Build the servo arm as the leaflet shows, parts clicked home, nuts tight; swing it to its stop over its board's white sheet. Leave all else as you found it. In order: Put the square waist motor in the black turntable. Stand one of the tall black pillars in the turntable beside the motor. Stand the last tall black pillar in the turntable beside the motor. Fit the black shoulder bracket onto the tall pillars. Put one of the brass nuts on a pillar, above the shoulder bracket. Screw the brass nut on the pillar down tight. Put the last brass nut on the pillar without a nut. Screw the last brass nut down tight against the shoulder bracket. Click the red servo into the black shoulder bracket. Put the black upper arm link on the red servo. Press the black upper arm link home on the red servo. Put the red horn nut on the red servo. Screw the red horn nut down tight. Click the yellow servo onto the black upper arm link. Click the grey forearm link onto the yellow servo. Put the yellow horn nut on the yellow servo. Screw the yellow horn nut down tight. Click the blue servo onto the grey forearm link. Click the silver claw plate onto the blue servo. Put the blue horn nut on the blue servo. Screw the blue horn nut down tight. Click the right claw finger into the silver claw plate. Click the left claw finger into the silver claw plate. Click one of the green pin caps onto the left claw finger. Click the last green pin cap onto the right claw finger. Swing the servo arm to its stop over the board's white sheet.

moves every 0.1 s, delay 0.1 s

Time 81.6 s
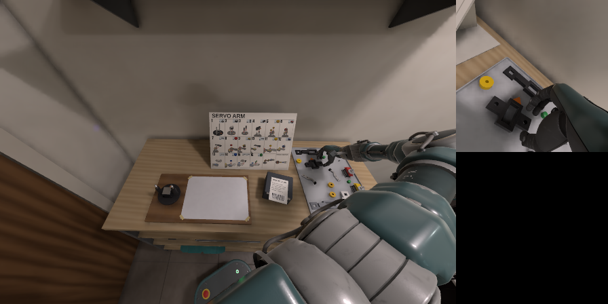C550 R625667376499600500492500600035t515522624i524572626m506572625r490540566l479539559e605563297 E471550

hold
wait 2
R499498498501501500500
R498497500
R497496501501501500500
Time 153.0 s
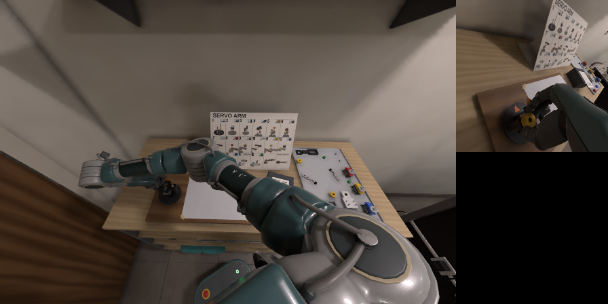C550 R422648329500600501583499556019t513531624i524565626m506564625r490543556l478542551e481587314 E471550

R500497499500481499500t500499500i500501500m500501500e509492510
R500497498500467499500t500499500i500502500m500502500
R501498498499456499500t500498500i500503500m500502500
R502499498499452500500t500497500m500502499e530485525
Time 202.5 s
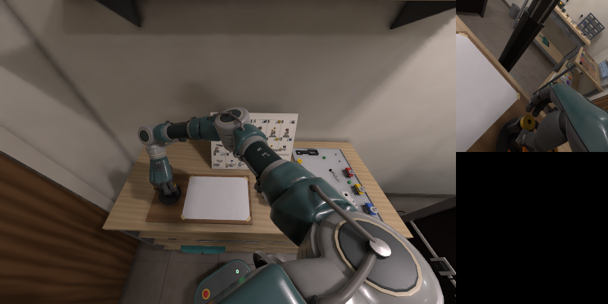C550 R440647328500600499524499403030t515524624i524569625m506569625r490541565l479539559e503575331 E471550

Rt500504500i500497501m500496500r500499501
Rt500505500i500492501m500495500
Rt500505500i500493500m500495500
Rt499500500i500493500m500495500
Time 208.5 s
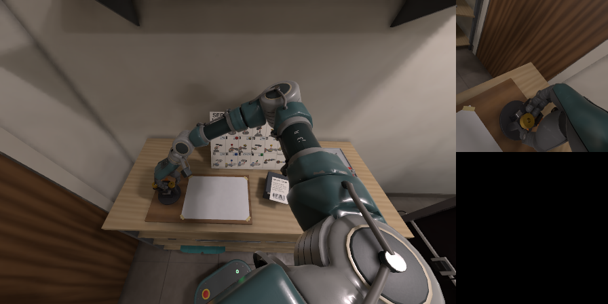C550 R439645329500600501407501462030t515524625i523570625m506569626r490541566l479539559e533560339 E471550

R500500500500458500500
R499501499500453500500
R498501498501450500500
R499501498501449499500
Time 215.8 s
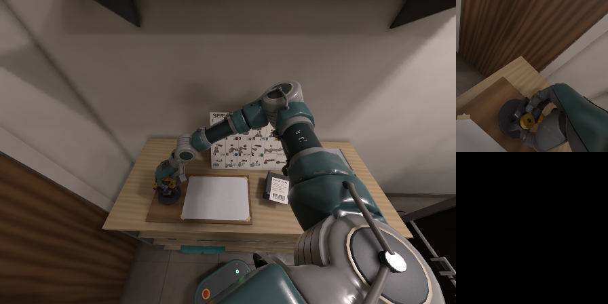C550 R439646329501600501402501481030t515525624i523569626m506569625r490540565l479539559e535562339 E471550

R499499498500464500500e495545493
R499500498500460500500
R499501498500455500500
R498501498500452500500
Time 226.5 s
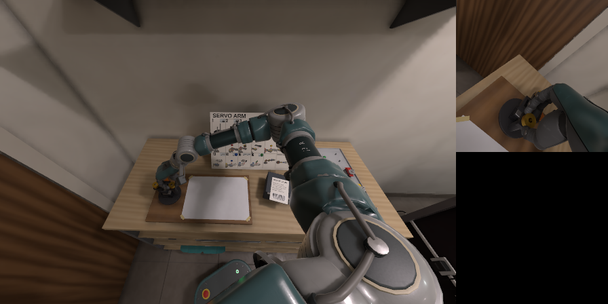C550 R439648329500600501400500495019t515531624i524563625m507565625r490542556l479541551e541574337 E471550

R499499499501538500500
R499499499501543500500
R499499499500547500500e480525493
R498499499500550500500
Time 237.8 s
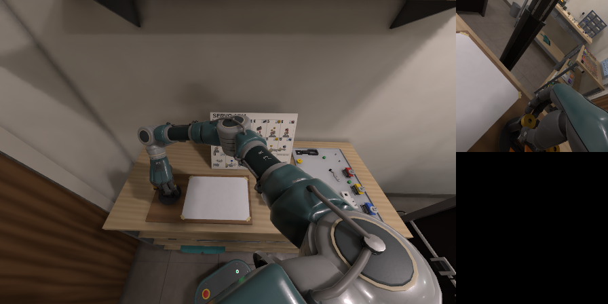C550 R439648329500600500524500403022t515529625i524565626m506566626r490541566l479539560e504580330 E471550

Rt501513496i499492498m500492497r500500497
R500500498500501500500l501500497
R500500498500517500500i499492498r500500497l501501497
R500500499500538500500r500500497e534503510
R501499499500550501500l500500498
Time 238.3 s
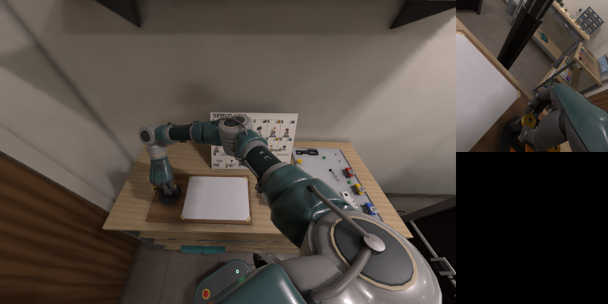C550 R440648329500600500514500401019t515530624i524564625m506564625r490541563l479539557e507581331 E471550

R501499499501552501500r500500497l500500498
R500500499500551500500e548500506
R500500499500550501500t503512496r500501497l500501498
R500500499500546501500
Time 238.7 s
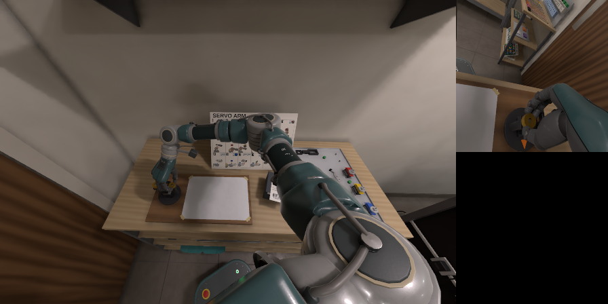C550 R439648329501600501435501424019t514531624i524564625m506564625r490540559l479540554e532580336 E471550

R500500499500542501500e525485503
R500500499501537500500r500501498l500501498
R501500499501533500500
R501500499500531500500
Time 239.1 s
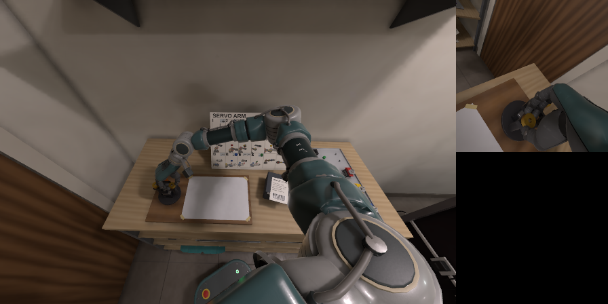C550 R439648329501600501403501475019t515531624i524564625m506564625r490542557l478541552e539574337 E471550

R500500499500530500500
R500500498501532500500
R500500498501536500500
R499499499500541500500
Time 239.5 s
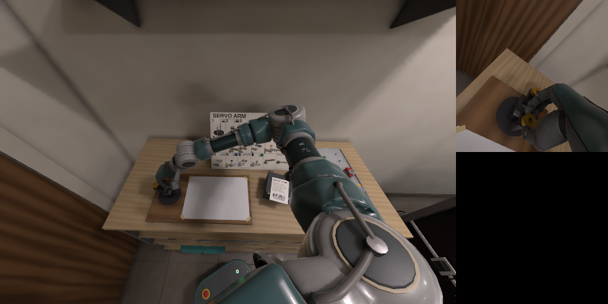C550 R439648329501600501401501516019t515531624i524564625m506564625r490542556l478541551e541576336 E471550

R499499499500546500500
R499499499501550500500
R499499499501552500500e464525491
R498499499501553500500
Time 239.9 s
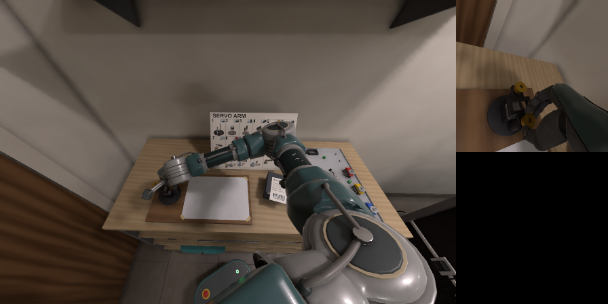C550 R439648329500600500441500580019t516530624i524564625m506564625r490542556l478541551e532591332 E471550

R498499499501553500500e455521486
R499498499500553500500
R499498499500551499500e457516481
R499498499500535499500
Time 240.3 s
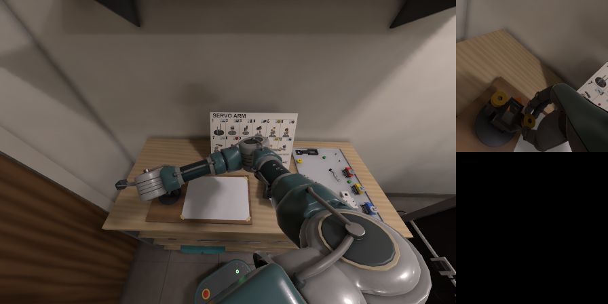C550 R439648329499600501506499600019t515530624i524563625m506563625r490542556l478541551e518599327 E471550

hold
Rt505513497r499501500
hold
hold
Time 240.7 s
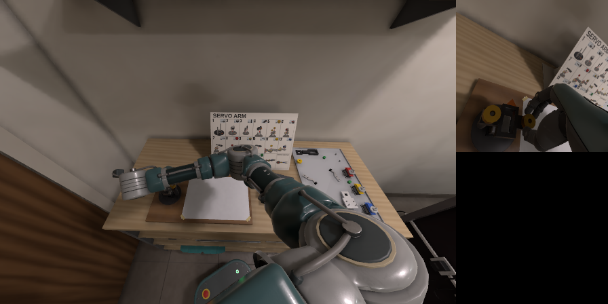C550 R440648329500600501536499593019t514530624i524563625m506564625r490542556l478541551e511602323 E471550

hold
R499498499500501500500
R498498499
hold
hold
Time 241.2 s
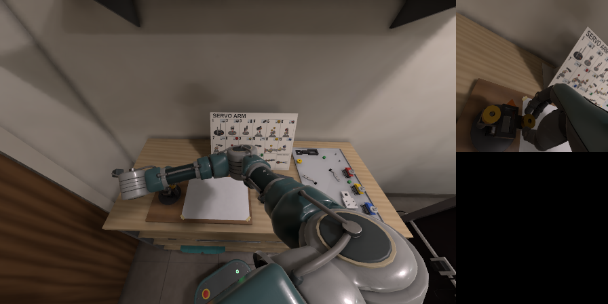C550 R439648329500600501537499593019t514529624i524563625m506563625r489543556l478541551e510602323 E471550

R499497499500499500500t503509498i499496499m500497499
R499497499500497500500t501501500i500499500m500499500e501494504
R499496498501490500500t500499500i500501500m500501500
R499496498501481500500t500499500i500502500m500502500
R500499498500471500500t500498500i500502500m500502500
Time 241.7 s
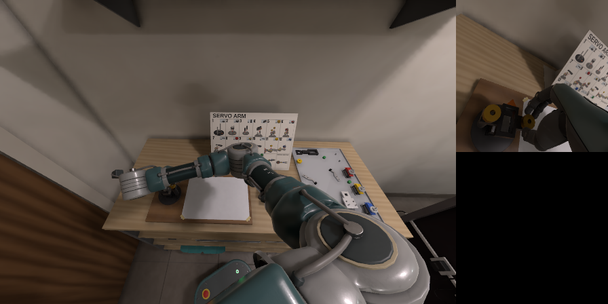C550 R439647329500600501530499595022t514528624i524564625m506565625r489543556l478541551e511600324 E471550

R500500499499463500500t500497500i500503500m500502500
R501501499500460500500t500497500i500503500m500503500e533482515
R501502498500461500500m500502500r500499502l500499501
R501502498500462500500t501499500i500502500r500499504l501497503
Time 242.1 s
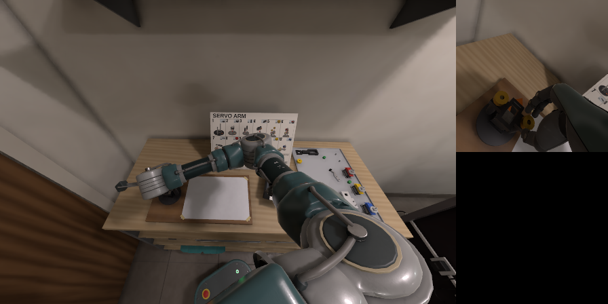C550 R439647329500600501480499598027t514526624i524567625m506567625r489543556l478541551e523594330 E471550

R500501499500465500500l501498505
R500500499500478500500m500501500r500499506
hold
Rr500499504l500501503
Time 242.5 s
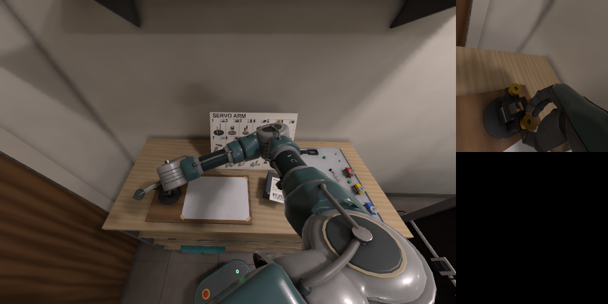C550 R439647329500600502437499578029t515525624i524569625m506569625r490541561l479539555e534589333 E471550

Ri499500500r500499503l500501503
Rr500500502l500500502
Rl500500501
R501501499l501500501
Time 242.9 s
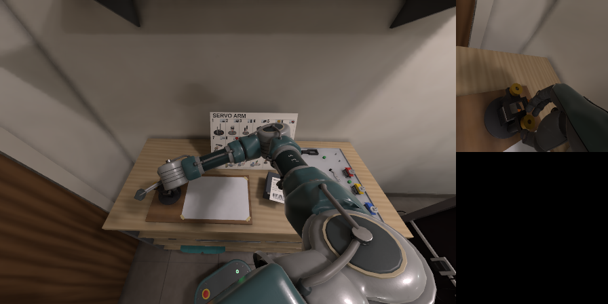C550 R439647329500600501437499577030t515525624i524569625m506569625r490540565l478540558e534589333 E471550

Rl501500501
R500501498
hold
hold
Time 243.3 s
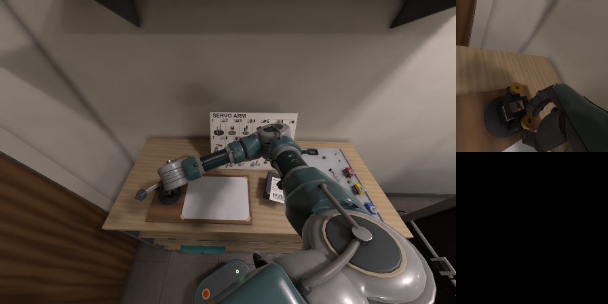C550 R439648329500600501437499577030t515525624i523569625m506569625r490541566l479539559e534589333 E471550

hold
R500499499t500506500i500495500m500495500
Rt500511500i500489500m500489500
Rt500511500i500488500m500488500
Rt501507498i500497499m500498499
Rt502520492i498493496m499494495r500500497l500500498
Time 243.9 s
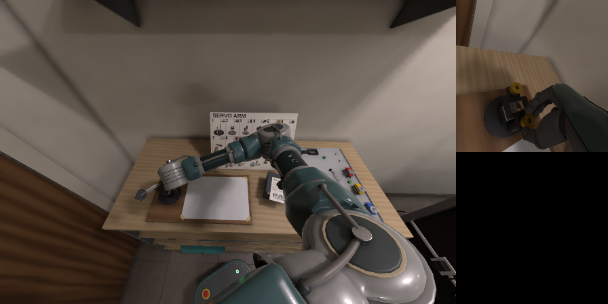C550 R439648329500600502437499577020t515529625i524564626m507564627r490541566l479539559e534589333 E471550

Rt504532485i497488494m499488492
R500500499500507500500i497486494m499486493l501500497e494500500
R499499500500521500500t504531487i498483494m500484494r500500497
R499499500500531500500t504530487m500484493l501501498
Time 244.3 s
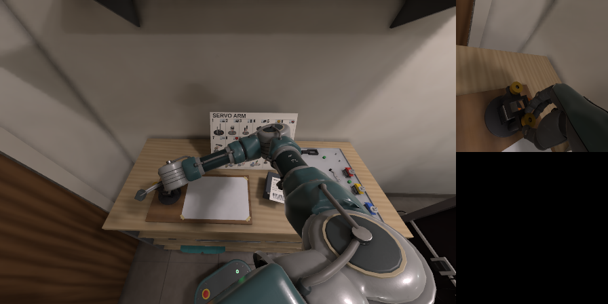C550 R439648329500600501440499580017t515532623i524564625m506565625r490540563l479540557e533589333 E471550

R499499500500535500500r500500497l500500498e472513492
R499499500500536500500r500500497l500500498
R499499499500537499500t508531486i496486495l500500498
R500499499500529499500t510531486r500501497l500501498
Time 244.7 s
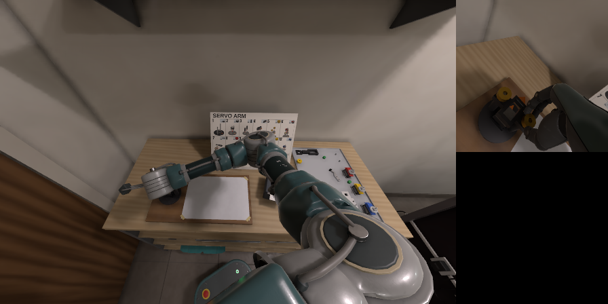C550 R439648329500600501485499599016t510532623i525562625m507564625r490540560l479540555e522595329 E471550

R500499499500514500500
Rt513531487i496485495r500501498l500501498
hold
Rt514531486r500501499
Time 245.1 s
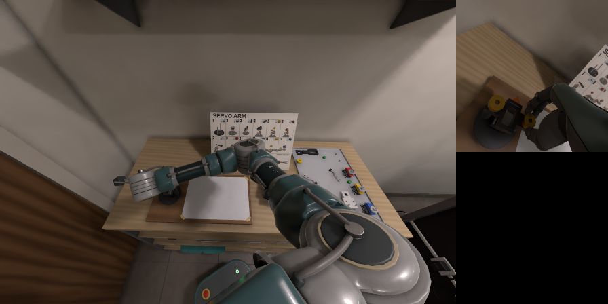C550 R439648329500600500511500599016t509532623i524563625m507564625r490541557l478541552e516599326 E471550

Rt507517495i499492497m499492497
R500498499500499499500t499500500i501500500m500500501r500500501l500500501
R500497499500494499500t499499500i501501500m500501500
R500497499500486500500t499499500i500502500m500502500e510491507
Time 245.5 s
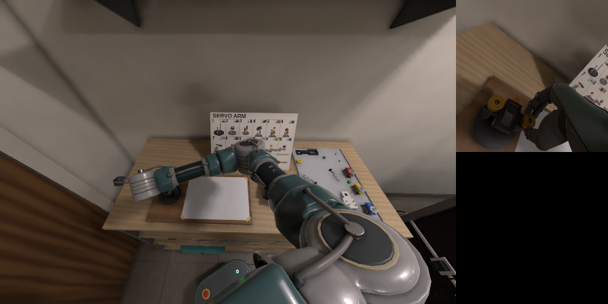C550 R440648329500600500510500599018t509531624i524563625m507564625r490542557l478541552e516599326 E471550

R500498499500477500500t500499499m500502499
R500499499500467500500t500499500i500502500m500503500
R500500499500461500500t503494500i500505500m500504500r500500502l501499502e533482512
R501501498500460500500t505494500r500499504l501498503
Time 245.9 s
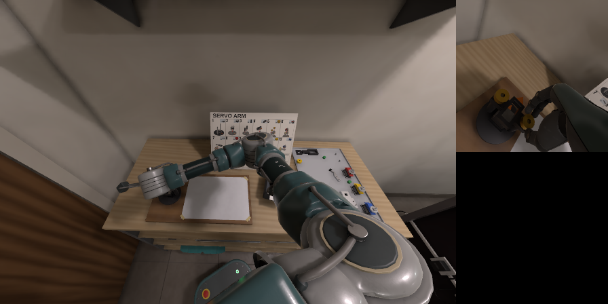C550 R439647329501600501469500595024t509528624i524566625m507567625r490541558l478541552e527592332 E471550

R501501498500462500500t507495500i499502500l500499502
R500502498500463501500t504499500m499500500l501498503e527483506
R500501498499472501500r500500502l501499503
R500500499499487501500r500500502
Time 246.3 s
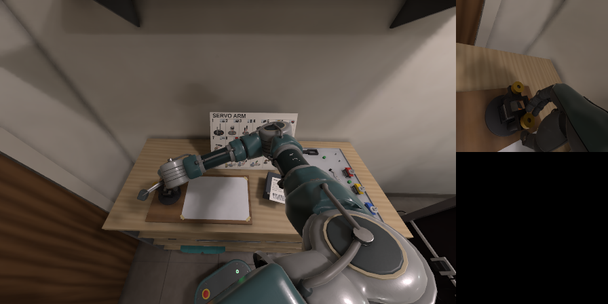C550 R439648329501600502427500568032t515523624i524569625m507570625r490540562l478539555e536586334 E471550

Rr500500502l500500502
R499500498500500500500r500500502
Rr500500502l500500501
Rr500500502l500501501
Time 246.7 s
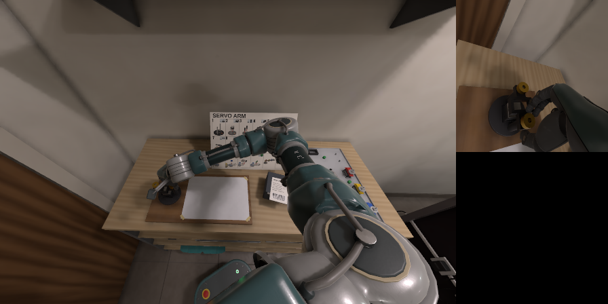C550 R439648329500600501420500560031t515524624i524569625m506569625r490540564l479538558e538584334 E471550

Rt500504500i500495500m500495500
Rt500510500i500490500m500490500
Rt500510500i500489500m500489500
Rt500510500i500501500m500499500
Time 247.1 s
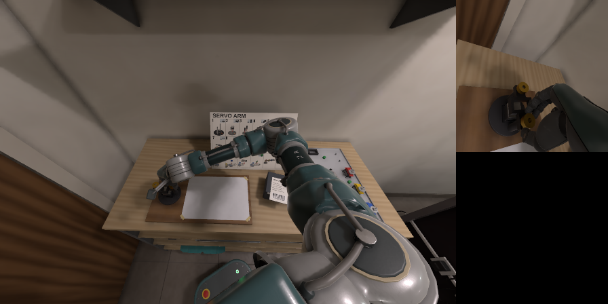C550 R439648329500600501420500560021t515529624i524565626m506564625r490540566l479539559e538585334 E471550

Rt501509497i499494497m500496497r500500499l500500499
Rt502522491i498488495m500491494r500500497l500500497
Rt503525489i497484494m499486493
Rt502519493i498487496m499489496r500500497l501501497
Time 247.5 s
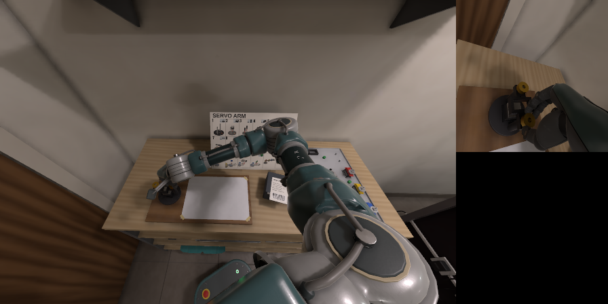C550 R439648329500600501420500560018t515531624i524564625m506563624r490540564l478539558e538585334 E471550

R500499498500506500500t503520493i497486496m499489496r500500497l501501498
R499499498500519500500i498486496l501501498
R499500498500528500500r500500497l500500498
R499500498501532500500t505524491i498485495m500488495r500500497l500500498e476513495
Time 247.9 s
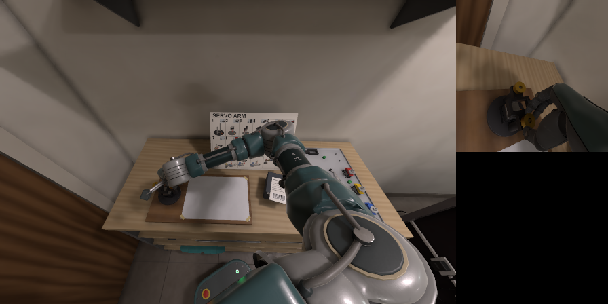C550 R439648329500600500436500577017t511531623i524563625m505563625r490540561l479540554e534589333 E471550

R499499499501535499500t508527490i497485495m500485494l500500498
R499499499500536499500t510530487i497484494m500483492r500501497l500501498
R500499499500537500500t512530487
R500499499501538500500t514530487l500501499e468515488
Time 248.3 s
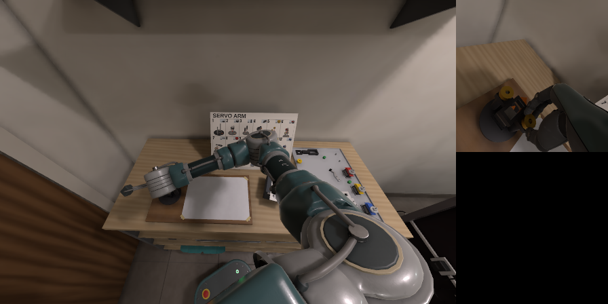C550 R439648329500600500477500597016t507531623i525560625m507564625r491541558l479541552e526593330 E471550

R500499498501530499500t516530488m498482492r499501499l500501499
R500499498500515499500t518530487
hold
Rt520531487m498481491r500501499
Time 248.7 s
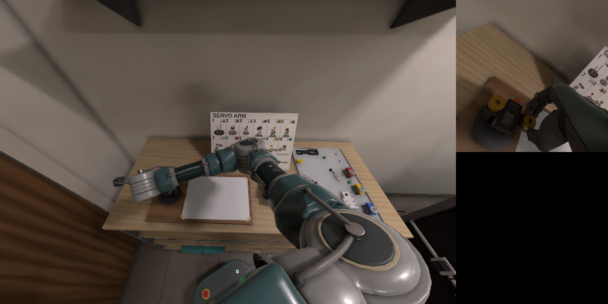C550 R440648329500600501510499599015t506532623i525560625m507564625r490542556l478542551e517598326 E471550

R499499498500501500500
Rt520530487i495484494
hold
Rt511516495i497491497m499491496
Rt499500500i500499500m500499500
Rt499499500i501500500m500501500
Rt500499500i500501500m501502500
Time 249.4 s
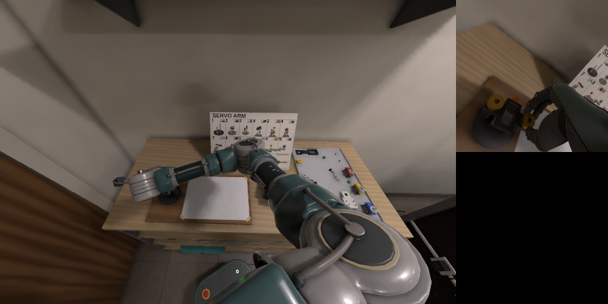C550 R439648329500600501511499599016t508531623i526562625m506563625r490543556l478542551e516598326 E471550

Rt501499500i500502500m500502500
R499499499t502498500i500503500m500502500
Rt505492500i500508499m500507499r500499504l501498502
Rt507491501i498507499m500508499l500499503
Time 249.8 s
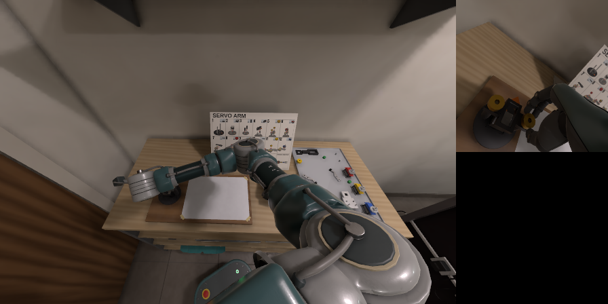C550 R439648329500600501511499599021t507529623i526565626m506566626r490543556l478542551e516598326 E471550

Rt506494501i498505500m500506500r500497504l501498506
Rt504499501m500501500r500499505l500499504
R500496499i499500501r500500504
R500489499m500498500r500500504l500500502
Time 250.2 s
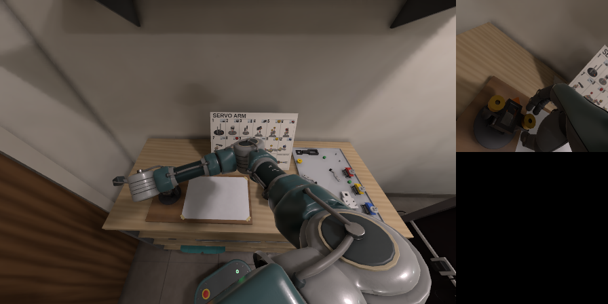C550 R439648329500600501511499599036t514522624i524572625m506573625r490540561l479540556e516598326 E471550

R500482499
R500479499r500500502l500500502
R500483498
Rr500500501
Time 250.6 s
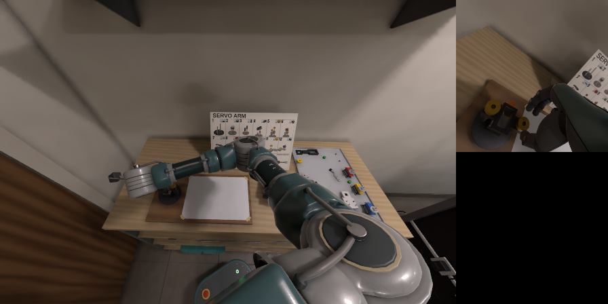C550 R439640329500600501511499599034t515523624i524571626m506571625r490540565l478540558e515595328 E471550

R499498499
R499500499l501499501
hold
hold
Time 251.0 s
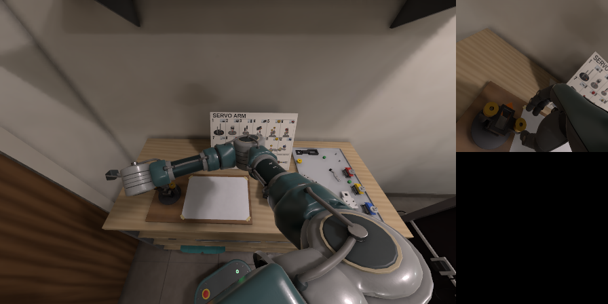C550 R439639329500600501511499599034t515523624i524571626m506571625r490540566l479539559e515595328 E471550

B500499500
B497495500
B493488500
B487480500
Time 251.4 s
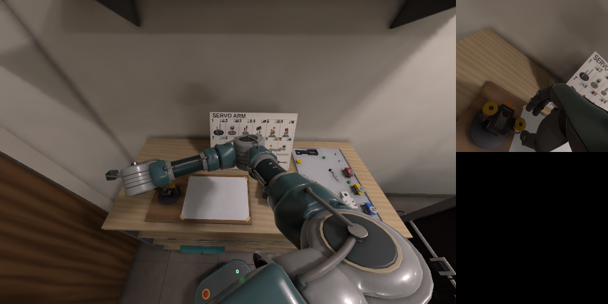C550 R440639329501600501511499599034t515523624i524571626m506571625r490540566l479539560e516595328 E471550

B482471500
B478464500
B474458501
B471453501
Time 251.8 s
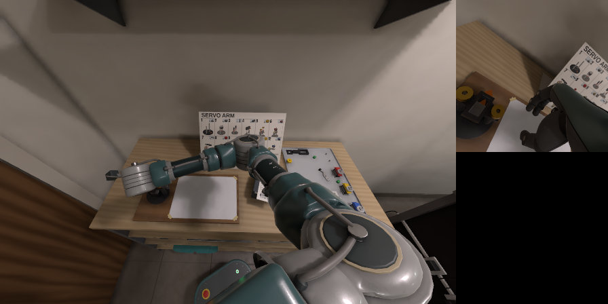C550 R440639329500600501511499599034t515523624i524571626m506571625r490540566l479539560e513595328 E471550

B469449501
B468447500
B467446500
B467446500
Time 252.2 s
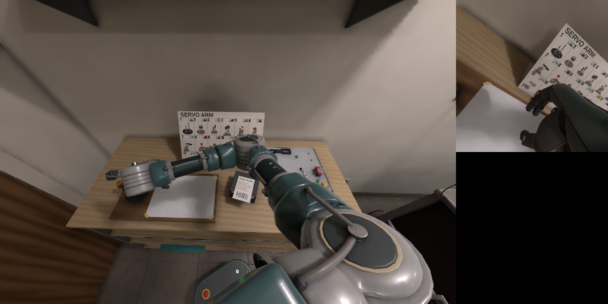C550 R439639329500600501511499599034t515523624i524571626m506571625r490540566l479539560e512595328 E471550

B469447501
B471451501
B473455501
B476461500
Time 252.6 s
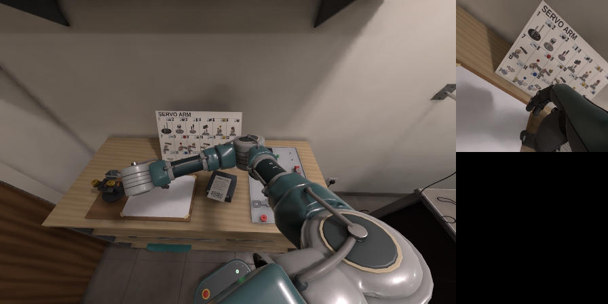C550 R439639329500600501511499599034t515523624i524571626m506571625r490540566l479539560e514595328 E471550

B480467500
B484474500
B489482500
B494491500
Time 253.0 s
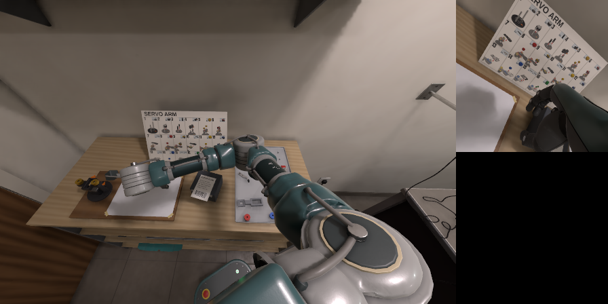C550 R439639329500600501511499599034t515523624i524571626m506571625r490540566l479539560e513595328 E471550

hold
hold
hold
hold
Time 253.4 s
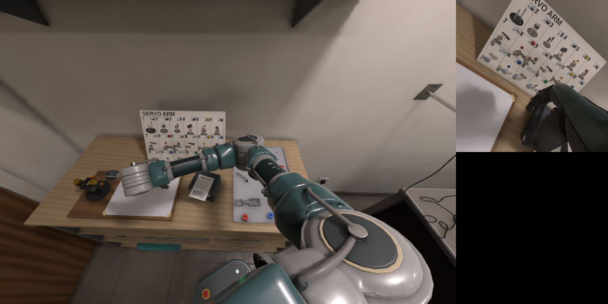C550 R439639329501600501511499599034t515523624i524571626m506571625r490540566l479539560e515595328 E471550

hold
hold
hold
hold
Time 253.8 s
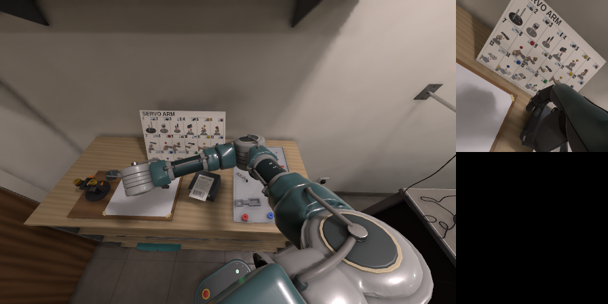C550 R439639329500600501511499599034t515523624i524571626m506571625r490540566l479539560e515595328 E471550

R514500503500490500500t500497500i500503499m500503500
R531501507500478500500t500491500i500508499m500509500
R544501510501470500500t500490500i500510500m500510500
R549501511501466500500e582477507
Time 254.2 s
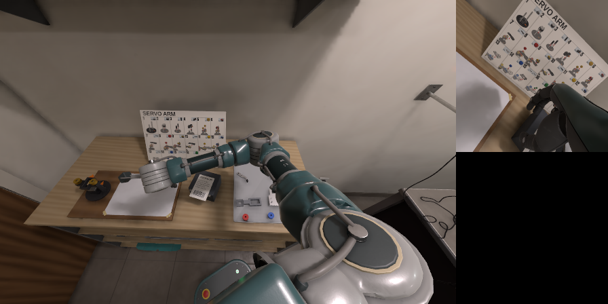C550 R448640331500600501489499599043t515518624i524576625m506576625r490540566l479539560e526594330 E471550

R551502511500464500500e589471498
R552502511500463500500e589469486
R551501512500463500500e584467477
R550502512500463500500e574466471
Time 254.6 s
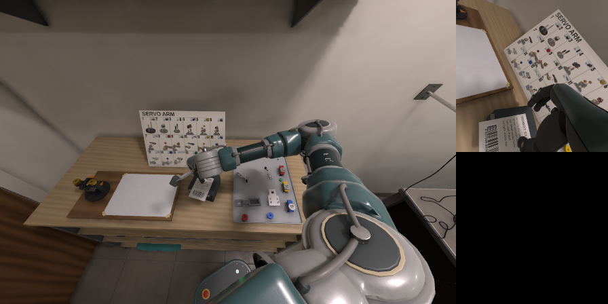C550 R470641337501600502439498579054t515513624i524581626m506581625r490540566l479539560e562582330 E471550

R544502510500468501500e554467473
R537501509500473501500
R533502509499476501500
R531502509499478501500
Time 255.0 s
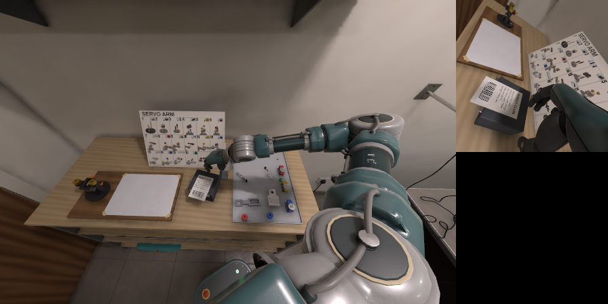C550 R488642342500600502410499543054t515513624i524581626m506581625r490540566l479539560e586569319 E471550

R530501508500479500500
R529502507501479500500
R529502506500479500500
R531502507500477500500
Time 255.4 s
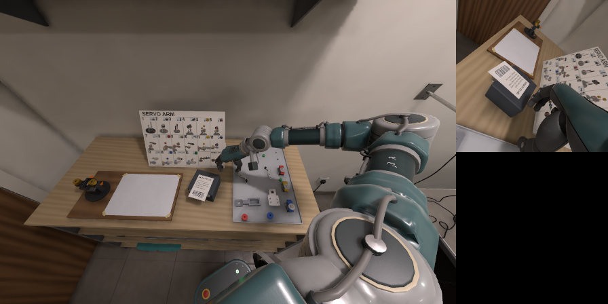C550 R501643346498600501401498513054t515513624i524581626m506581625r490540566l479539560e594564313 E471550

R533502507500475500500
R536503508500473500500
R543504510499468500500
R548504511499464501500
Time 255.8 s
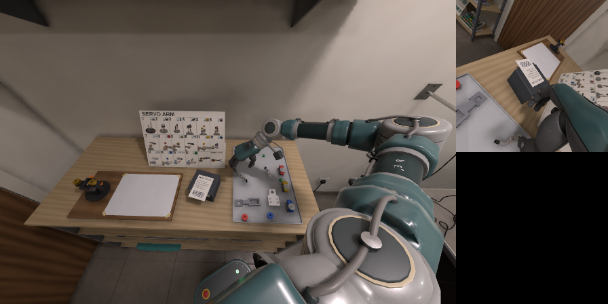C550 R517644350498600500403498474054t515513624i524581626m506581625r490540566l479539560e596564310 E471550

R550505512500462501500
R551507512500462500500
R551508512499462499500e483505516
R551508512500463499500e482504517
